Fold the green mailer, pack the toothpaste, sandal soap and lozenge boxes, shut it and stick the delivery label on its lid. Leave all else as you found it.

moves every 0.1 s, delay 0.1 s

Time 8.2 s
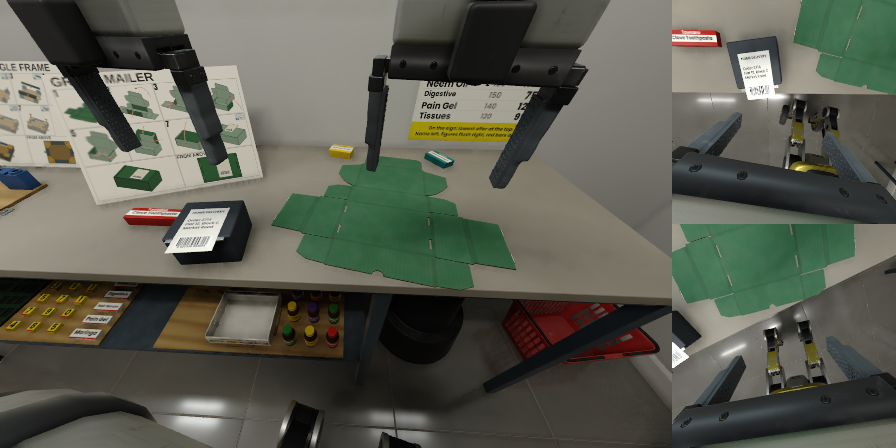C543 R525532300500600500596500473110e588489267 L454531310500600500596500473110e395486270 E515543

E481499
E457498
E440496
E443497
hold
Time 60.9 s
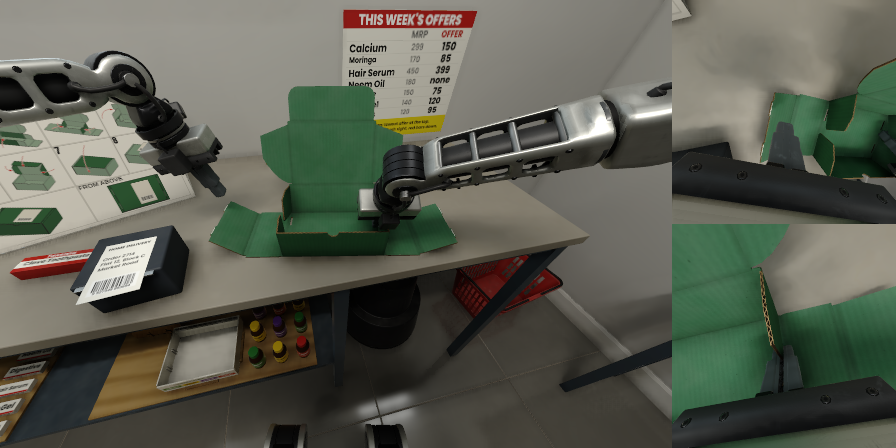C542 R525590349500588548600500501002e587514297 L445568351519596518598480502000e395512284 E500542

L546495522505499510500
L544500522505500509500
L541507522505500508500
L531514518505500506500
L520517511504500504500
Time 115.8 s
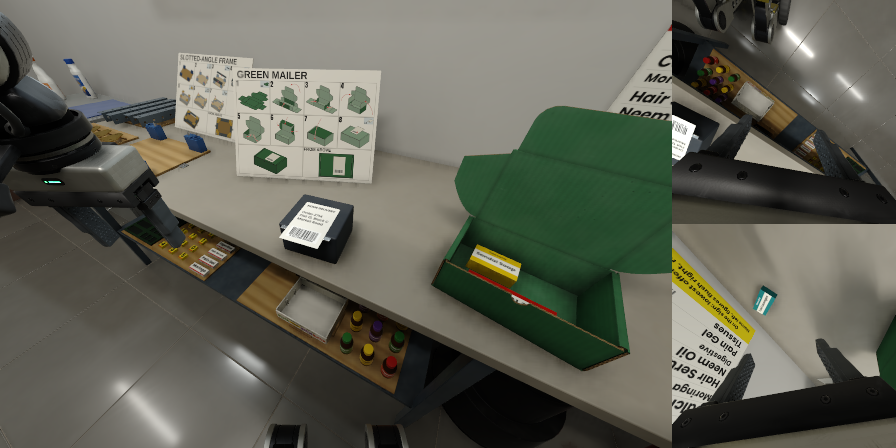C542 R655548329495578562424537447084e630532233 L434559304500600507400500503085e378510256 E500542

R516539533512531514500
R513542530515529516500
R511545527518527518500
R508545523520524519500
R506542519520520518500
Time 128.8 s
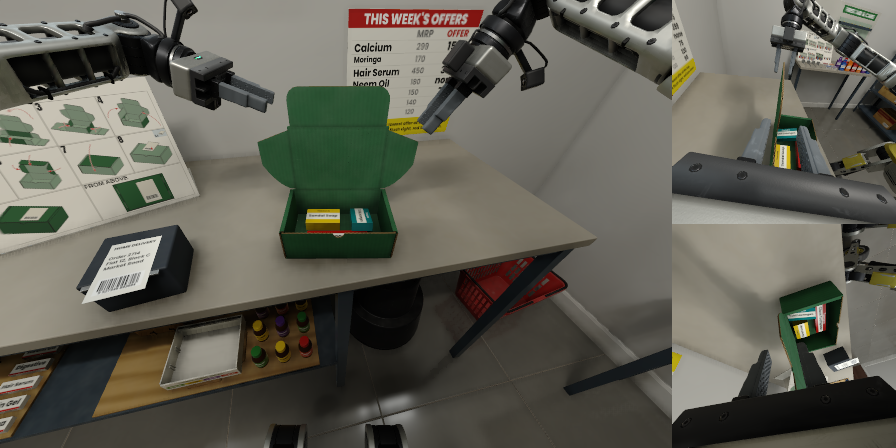C542 R544540361446584500498499400036e591515294 L473527362595531498498500400037e405514292 E500542

hold
R500500500
hold
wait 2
L501500499
hold
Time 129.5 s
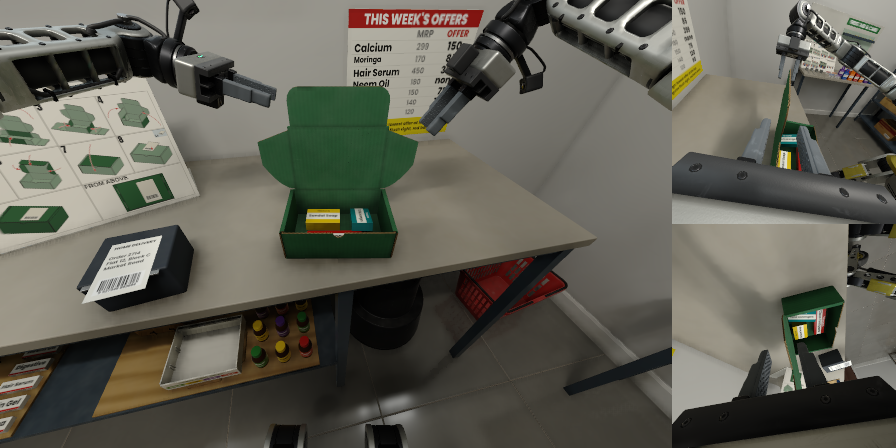C542 R544540361447585501499500400036e591515294 L473527362595531499499500400037e405514292 E500542

hold
hold
R492510499 L509504499500499500500
R485521499 L519507498
R482527498 L524509498
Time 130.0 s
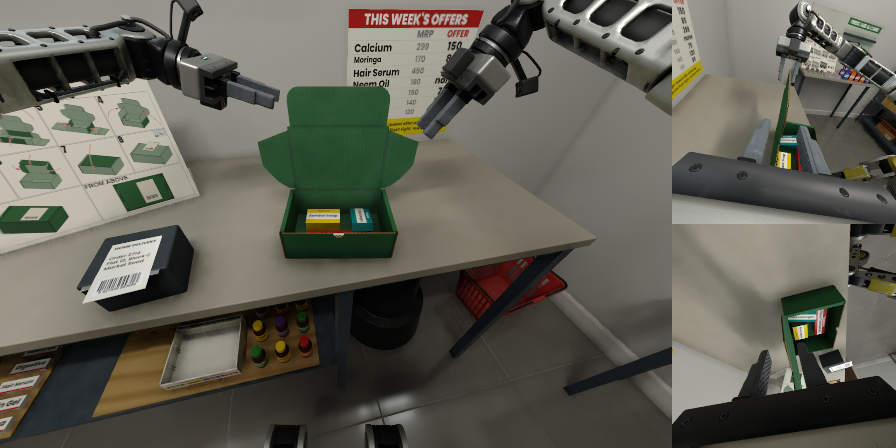C542 R541544361447585501499500400036e592517295 L477528361595531500500500400037e405515292 E500542

R483524498500499500500e501507501 L522508498
R489515498 L514505498
hold
hold
R500500500500500500464 L500500501500500500464
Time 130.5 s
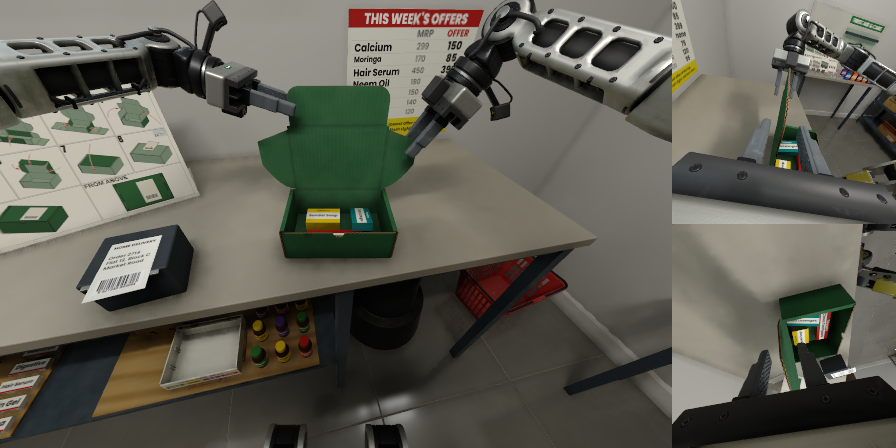C542 R537551360447585500500500400036e592519295 L483530361595531500500500400037e406515293 E500542

hold
L500500500
hold
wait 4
R499500501
R499500501500500500500
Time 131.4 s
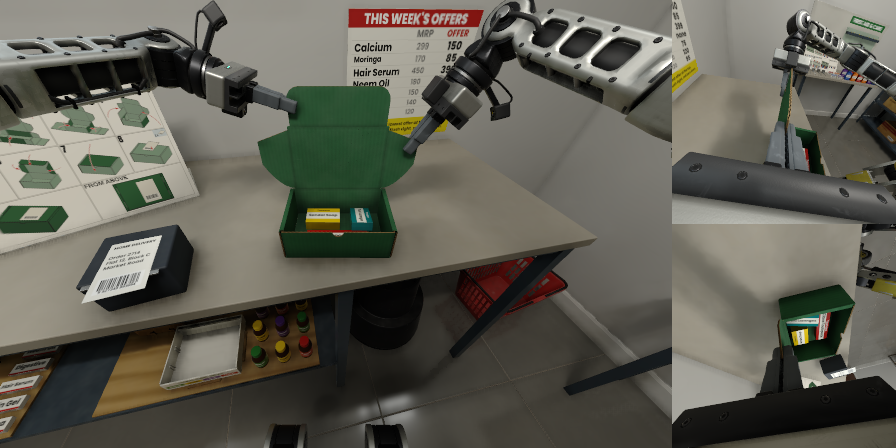C542 R536551360447585500500500400002e592519295 L483530361595531500500500400002e406515293 E500542

hold
hold
L500501495514500500500
L500502491529500500500e477500484
L500503489535500500500
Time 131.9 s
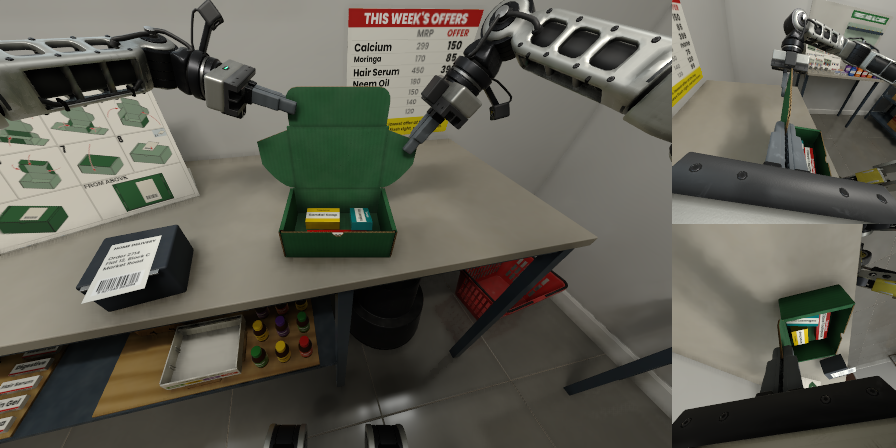C542 R536551361447585500500500400002e592519295 L483531359595530507500520402002e401515290 E500542

L500505490535501500500
L500506490535501500500
L500507490535501500500
L500508491535501500500
L500509493535501501500
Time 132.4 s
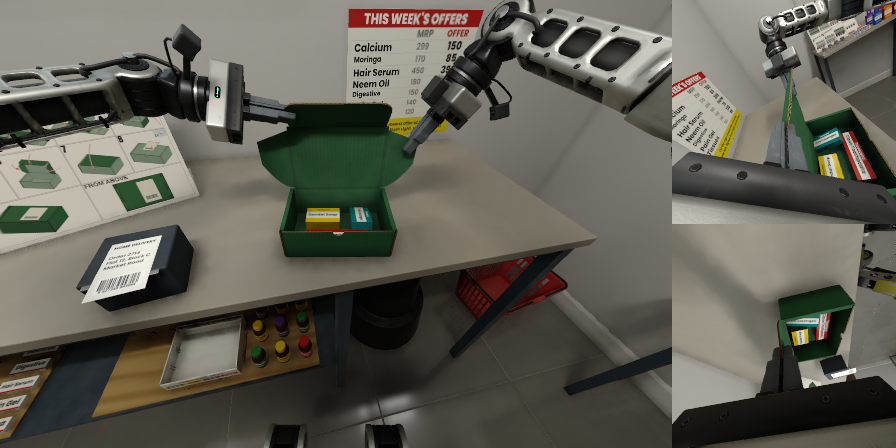C542 R536551361447585501500501400002e592519295 L483533354595520524501575434002e390523281 E500542

L500510494535501501500
L501510495535501500500
L501510496535501500500
L501511497535501501500
L500511499535501501500
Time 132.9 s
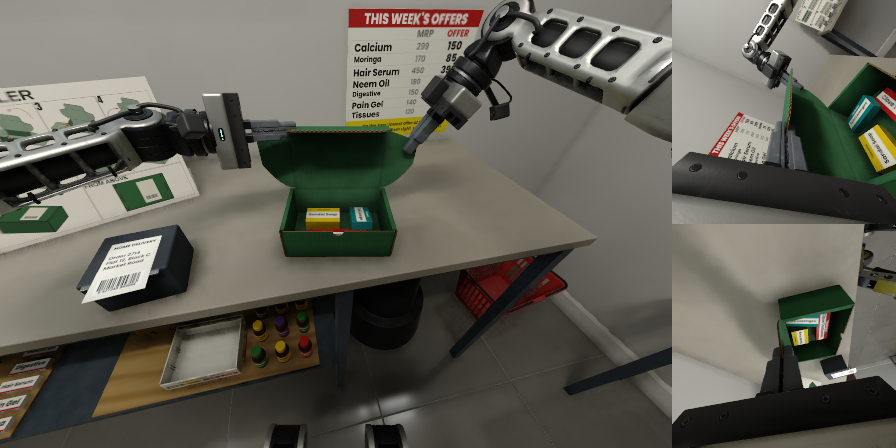C542 R536551361447585501500501400002e592519295 L483538352595502531500600492002e386540278 E500542

L501511500535501500500
L501510501535500500500
L501509501532500501521e510528501
L501500499e504509501
L500491496502500500529
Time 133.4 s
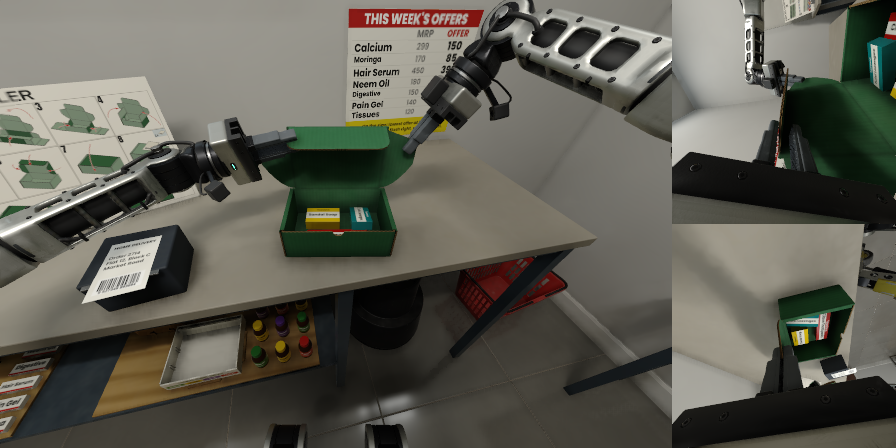C542 R536551361447585500500501400002e592519295 L483542352595486528500590544023e390555277 E500542

L500487494495500500500
L497487494494500500500
L483493491497501500500
L468500490503502502500
L468503495513506510500
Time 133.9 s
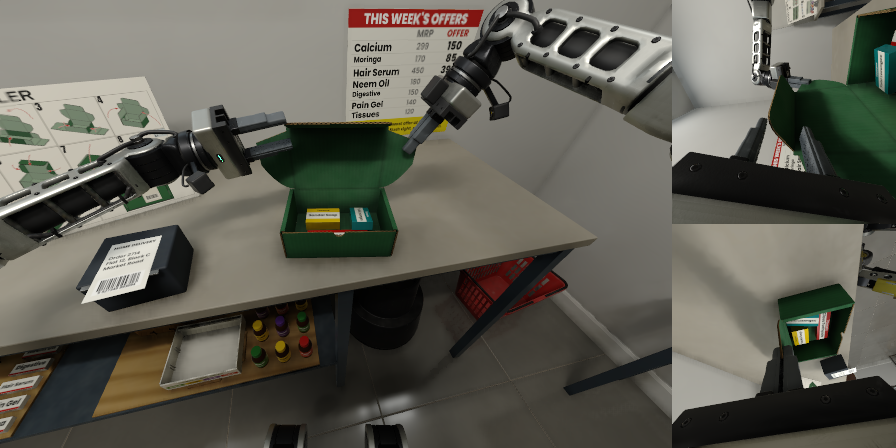C542 R536551361447585500500500400002e592519295 L476537348595488527500592540046e384550272 E500542

L477502503521512519497
L484501508525516524500
L486501511526517525500
L485502512526517526500
L484502512526516526496
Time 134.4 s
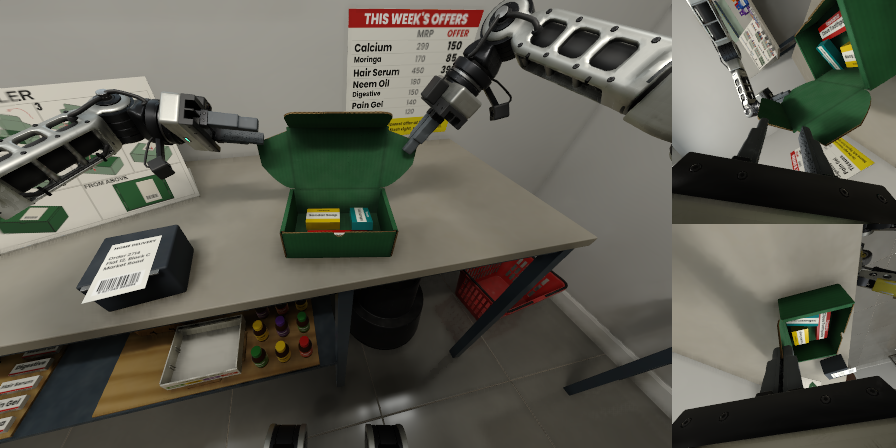C542 R536551361447585500500500400002e592519295 L466538352598522503484561578043e391541283 E500542

L483502512526516526500
L483502512526517526500
L484501513527517526500
L486502513525516527497
L498506511518512530500
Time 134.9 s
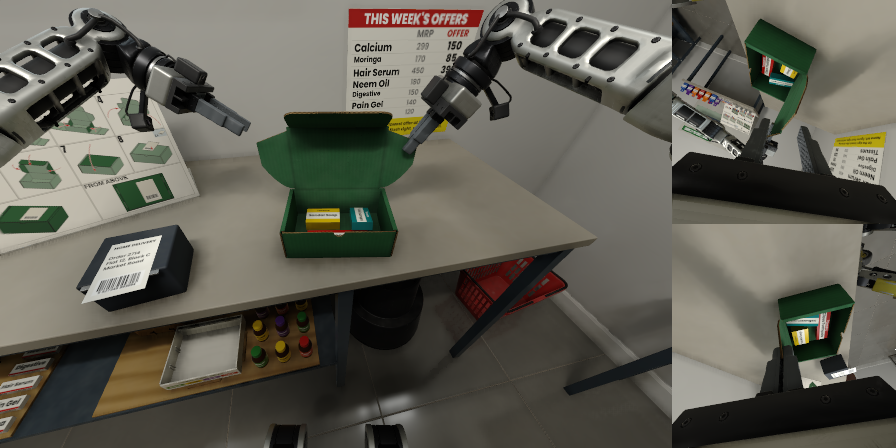C542 R536551361447585500500500400002e592519295 L457539359576565497495511599036e403527293 E500542

L510508508510508531500e525471510
L511506504505504521500
hold
hold
hold
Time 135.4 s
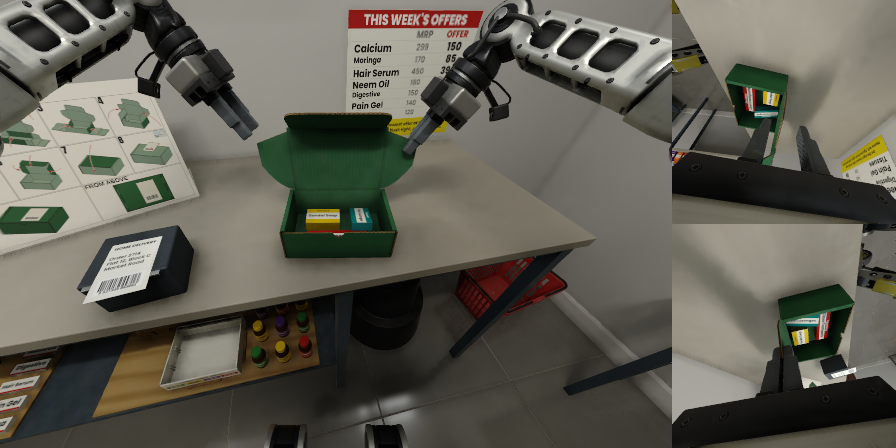C542 R536551361447585500500500400002e592519295 L460542361553585500501500600036e410519296 E500542

hold
hold
L506510500
L511519500500499500500
L514523501
L513520501500499500500
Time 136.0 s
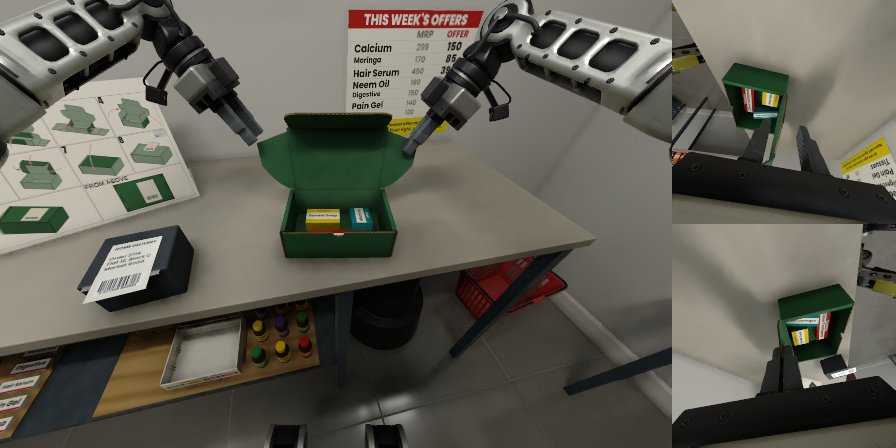C542 R536551361447585500500500400002e592519295 L463547361553585500500500600036e409522296 E500542

L508513500
hold
L500500500
L500500500500500500464
hold
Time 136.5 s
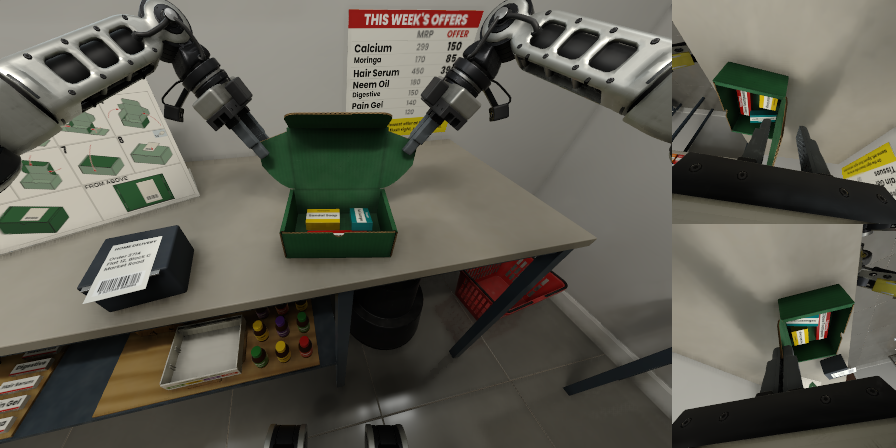C542 R536551361447585500500500400002e592519295 L466551361553585500499500600035e409524297 E500542

hold
hold
hold
hold
R498500496500513500500 L502500496500487500500
R496500492500526500500 L503500491500474500500
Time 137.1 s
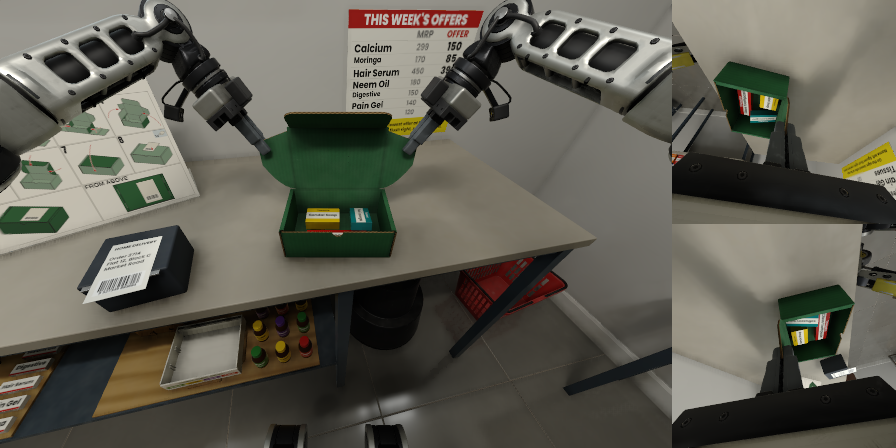C542 R536551360447585501498500400002e594519294 L466551361553585502497500600002e407524295 E500542

R495500490501531500500 L505500488500469500500
R494500491500531500500 L505500488499469500500
R493500491500531500500 L507500489499469500500
R491500491500531500500 L508500490499469499500
R490500491500531500500 L510500491499469499500
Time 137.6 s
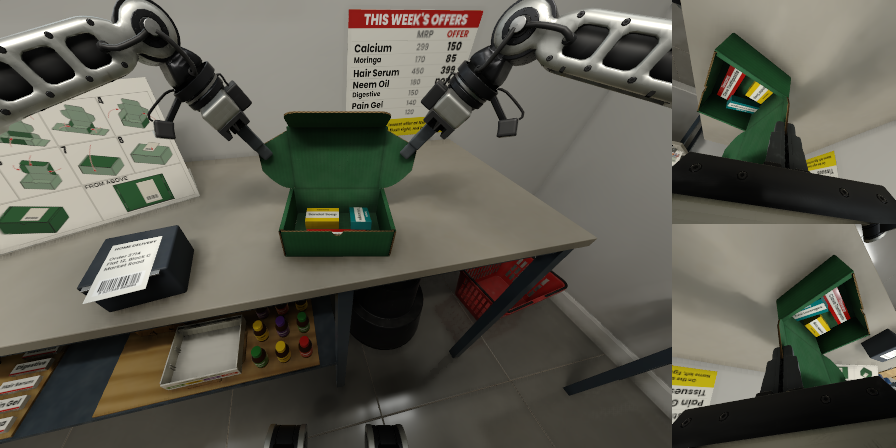C542 R534551356456585530444500417002e605515284 L467551355543585531444499583002e395521287 E500542

R490500492500530500500 L511500492499469499500e504484499
R490500492500530500500e491480499 L511500493499470500500
R489500493499530500500e484477503 L511500494499470500500
R488500495499531500500 L512500495499470499500
R488501496500530500500 L512501495500470499500
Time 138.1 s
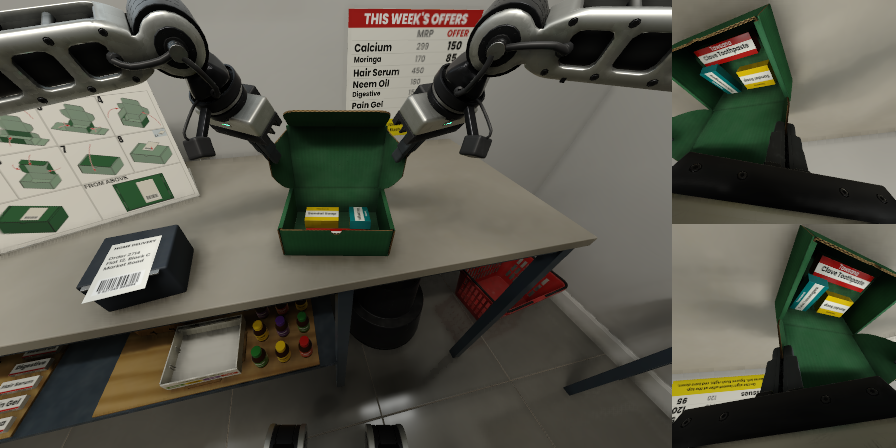C542 R530551352479585549408500460002e599504284 L472551351520585549408499539002e401513289 E500542

R489501496501527500500 L511501496500472499500
R490502496502523500500 L510501496502476499500
R494504493507516501500 L506504493507484499500
R497507488513508501500 L503507488513493499500
R499510485517502500500 L501510485517498500500
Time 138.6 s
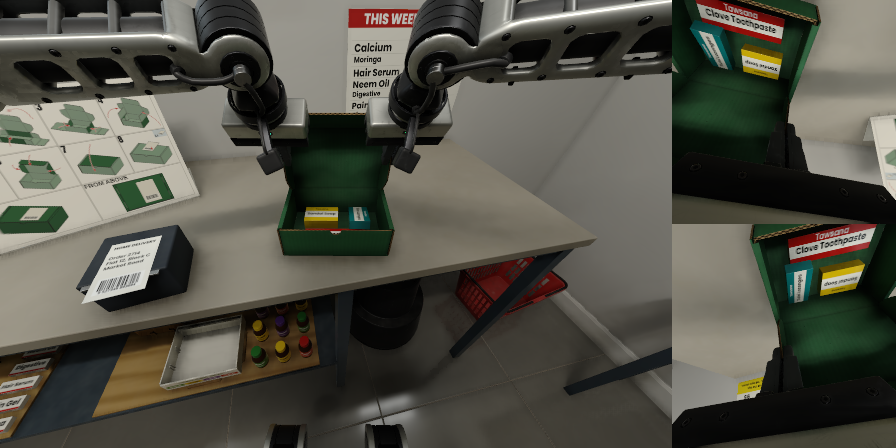C542 R525552349500580560400500500002e591499287 L477552348498580560400499498002e409509292 E500542

R500512485518500500500 L501511485518499500500
R500513487519500500500 L501512487519500500500
R500514490519500500500e495507507 L501513491519501500500e501507504
R500515495519500500500e490509511 L500513496519501500500
R499515500518501500500 L500513501518501500500
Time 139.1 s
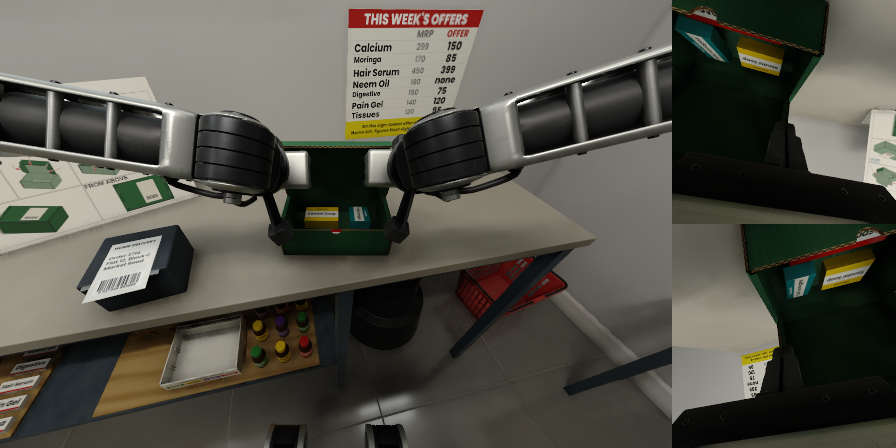C542 R525558342501553585400500501002e591502289 L477558342498553585400501498002e408513294 E500542

R499515503517501500500 L500514504518501500500
R499515505517501500500 L501514505517501500500e517502510
R500512504512500500500 L501509504512500500500e521486507
hold
hold
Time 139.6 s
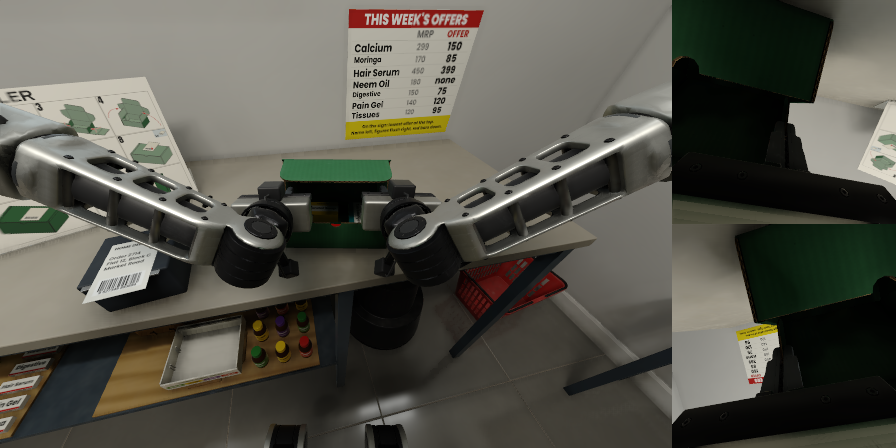C542 R525564343502527596400499502002e584510296 L477564343499527596400502499002e415514297 E500542

R499502501499500500500
hold
R499502501499500500512
hold
R500501501500499500504
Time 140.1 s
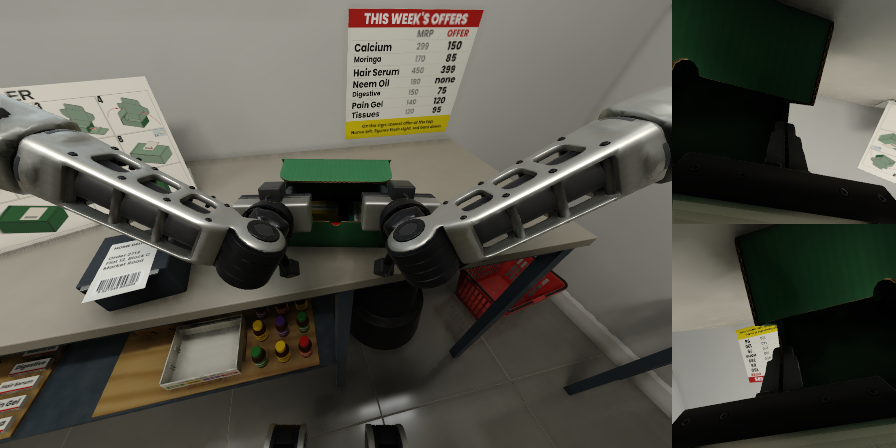C542 R525564343502528596400499502014e584510296 L477564343499528596400502499002e415513297 E500542

R500497491496500500500
R500492477490502500500
R501489472482502499500
R504491474475500499500e519477480
R517491483476499500500 L500500500501500500500
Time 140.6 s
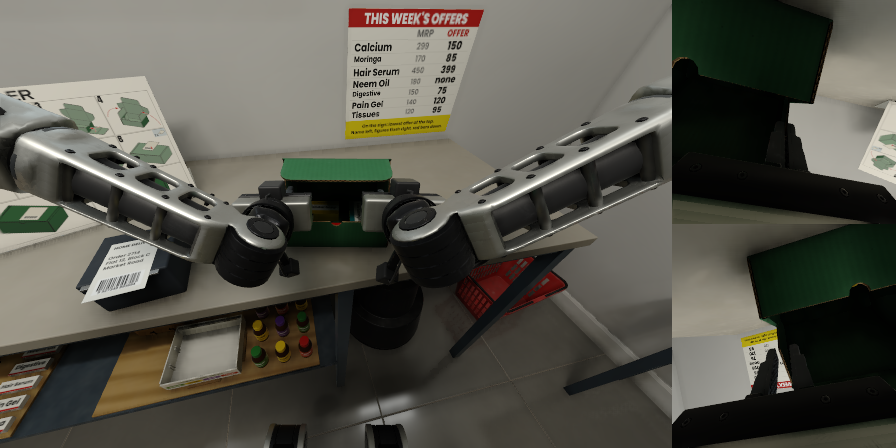C542 R525561334503546589400500504017e589503291 L477564343499528596400501499002e415513297 E500542

R534491493482499500497
R537483505485500500500
R526468514485500500500
R511467525480500502500
R499478534475499505500
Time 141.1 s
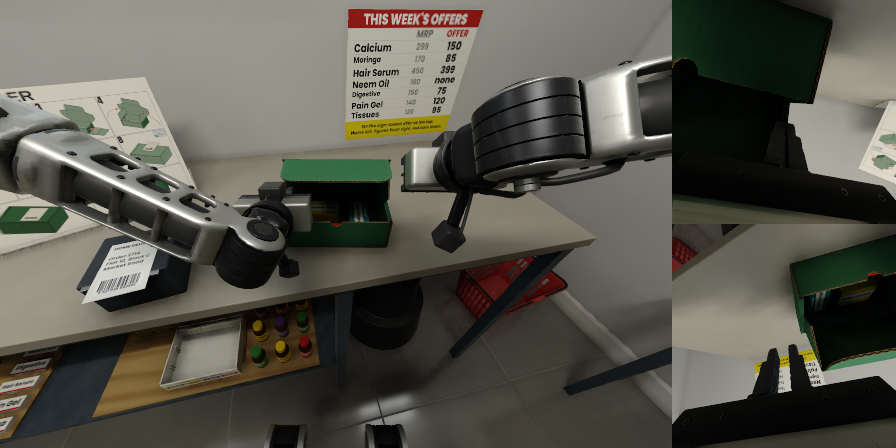C542 R539551335502572569400500503014e605500276 L477564343499528596400501499002e415514297 E500542

R491489539473498507496
R489496537475497507500
R489498534477498507500
R486500531479498507500
R480503527481498507500
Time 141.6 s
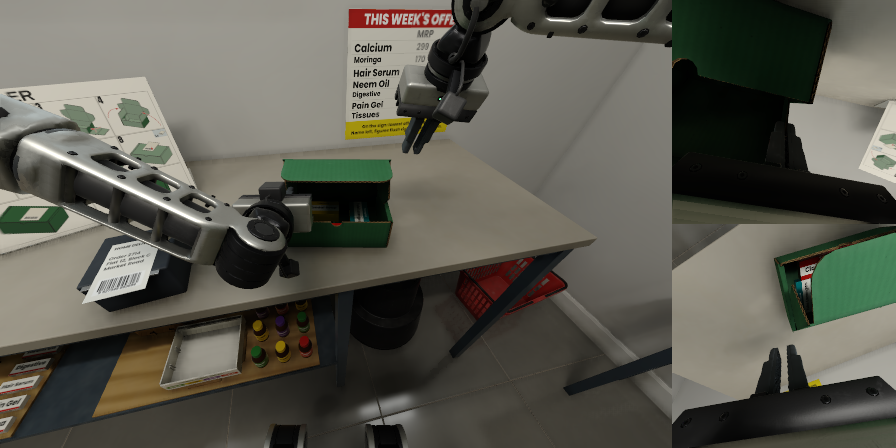C542 R534546354490595529401489502010e589503290 L477564343499528596400501499002e415514297 E500542

R476506522483499506497
R468511513489499506500
R460516504496500505495
R456520498499500504500
R455520495500500504500
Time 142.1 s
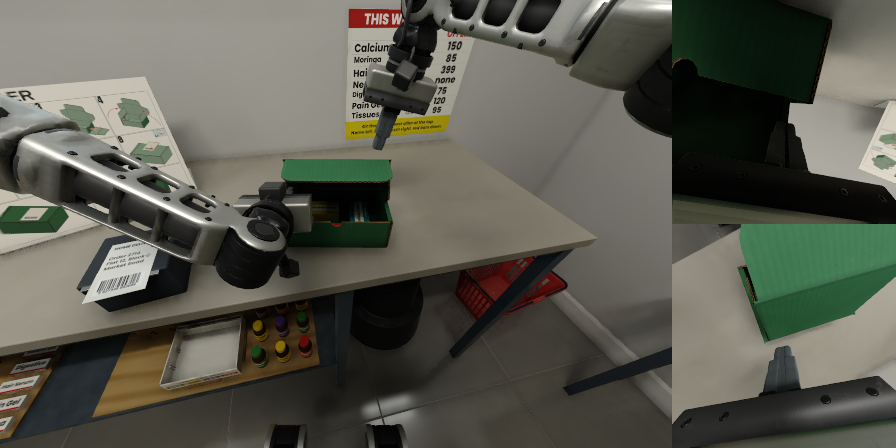C542 R517552361479597508402479503000e570509300 L477564343499528596400501499002e415514297 E500542

R464519492500500504500e489505503
R477516490
R489510492
R496505495500501501500
R500503498
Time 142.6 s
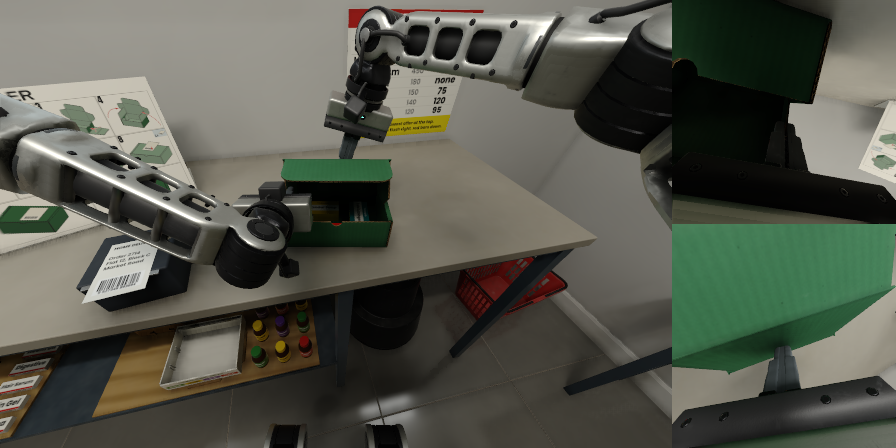C542 R503560357475596508403475503000e567511301 L477564343499528596400501499002e415514297 E500542

L499500501500500500512
hold
R500501499 L500500500500500501503
L500496490495501501500
L498491478487502500500
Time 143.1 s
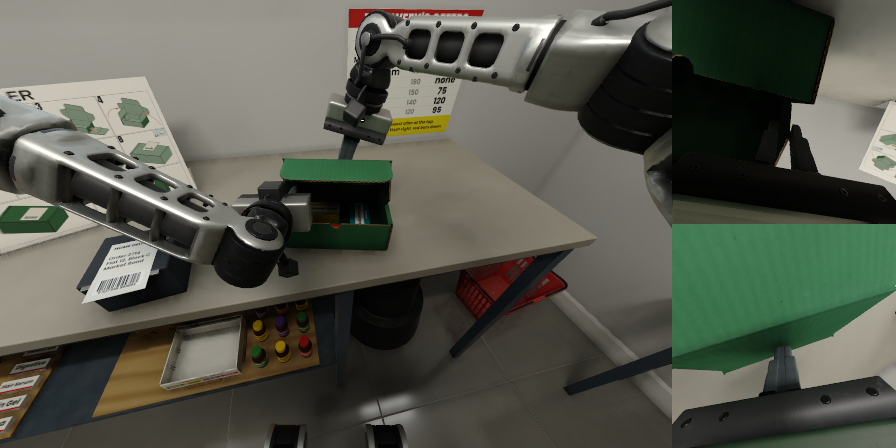C542 R503560357474596508403474503000e568511301 L477564343500529596400501499017e414513296 E500542

L494489474480502501500
L490491476475502502500e475476475
L479491486477502501500e466484468
L465490497483501500497e458496462
L466480507486500500500e466496465
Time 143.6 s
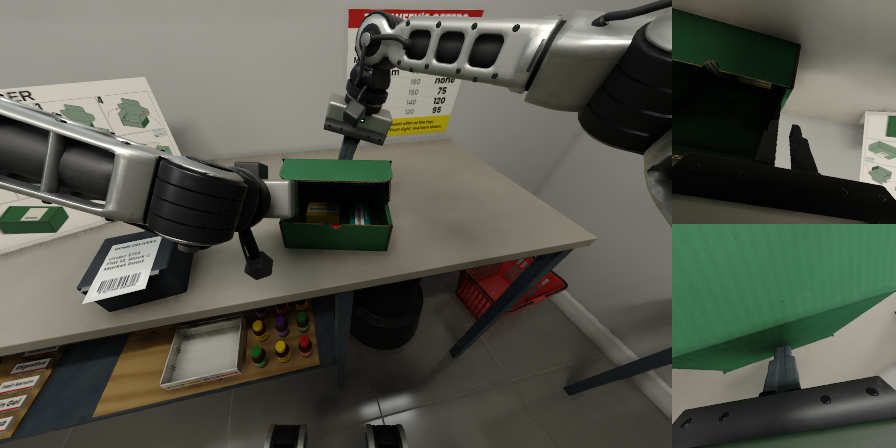C542 R503560357474596508404474503000e568511301 L470559333502561579400500503017e397505282 E500542

L479465511485499500495e485487475
L501454504484500500500e506477489
L520453491484500500500
L539464486487500501500
L553478489490500501492
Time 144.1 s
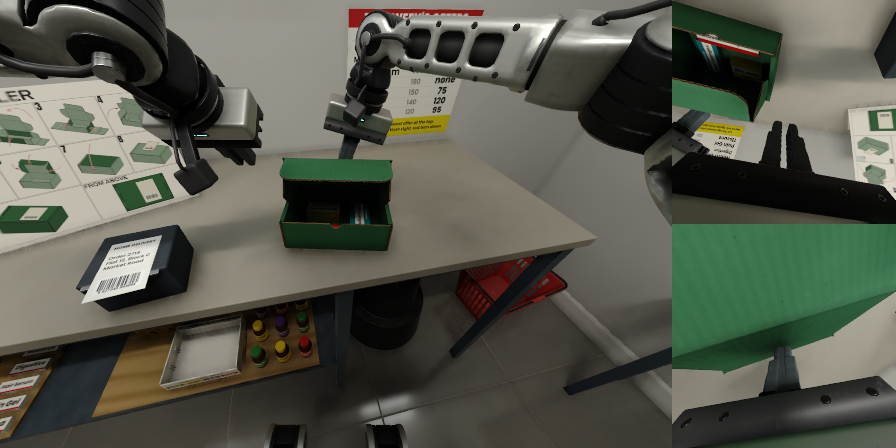C542 R503560357474596507403474503000e568511301 L468539333502580560400501503009e402493277 E500542

L560493495494500500500
L561502499497500500500e556485521
L551517502498500500500
L537529505
L520525505
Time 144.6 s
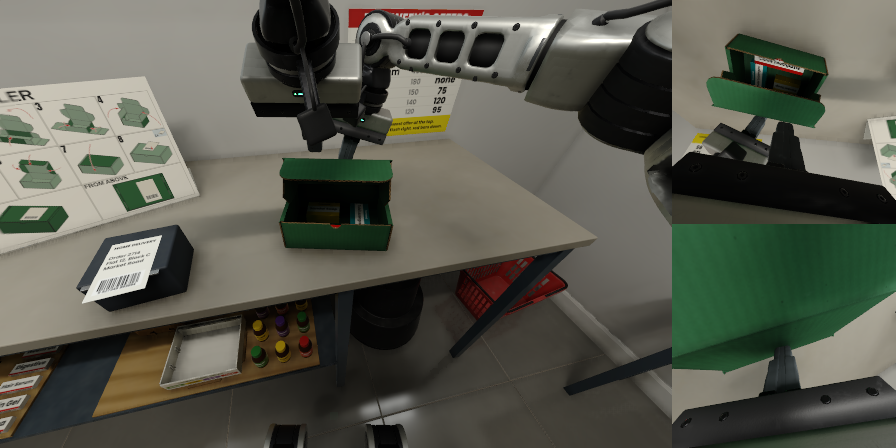C542 R503560357474596508403474503000e568511301 L497540332501585553400500503000e427488289 E500542

L507511502
hold
hold
hold
hold
